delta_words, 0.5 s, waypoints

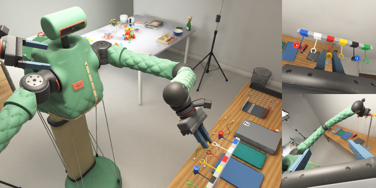R -344 365 697, 84 39 38, 34 18 -92, 110. L 233 608 506, 55 72 -44, -63 1 -78, 18. Camera 2061, 0 61 79, 100 0 0

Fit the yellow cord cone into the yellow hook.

R near 1 tipaway 0 L left 28 near 22 tipaway 0 close 7
